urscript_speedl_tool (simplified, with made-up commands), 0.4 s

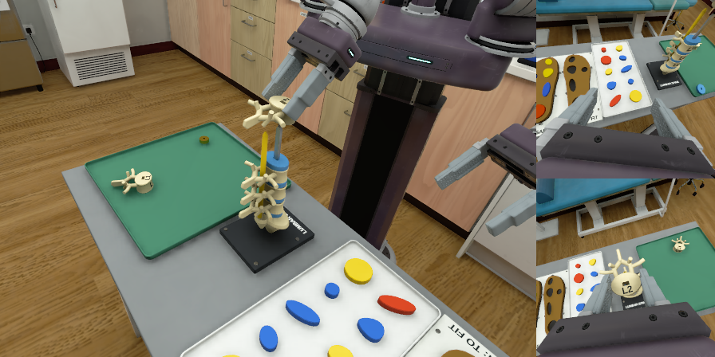R 37 230 469, -57 74 -36, -53 0 85, 48. L 313 316 360, -72 65 -24, -27 5 96, 94. Base. Camera 532, 4 63 77, 100 -6 0

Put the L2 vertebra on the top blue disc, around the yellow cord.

right: speedl(in_tool([-0.007, -0.001, 0.019, 0.00, -0.01, 0.00]), a=5)
right: rq_move(133)
left: speedl(in_tool([0.000, 0.000, 0.000, 0.00, 0.00, 0.00]), a=5)
left: rq_move(0)
set_base([0.000, 0.000, 0.000])
